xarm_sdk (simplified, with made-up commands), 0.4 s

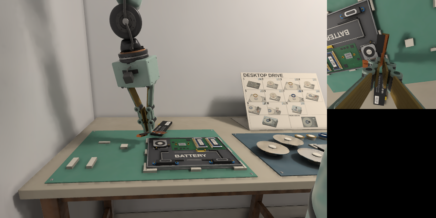R 313 -521 77, -17 -18 -97, 91 -40 -8, 6. Base. Camera 299 57 288, -7 -97 -25, -100 7 1
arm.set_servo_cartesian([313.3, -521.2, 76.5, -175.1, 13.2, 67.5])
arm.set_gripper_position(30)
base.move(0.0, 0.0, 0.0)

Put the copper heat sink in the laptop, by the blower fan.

arm.set_servo_cartesian([255.7, -530.6, 76.8, -175.5, 23.0, 25.9])
arm.set_gripper_position(0)
base.move(-0.1, 0.0, 0.0)
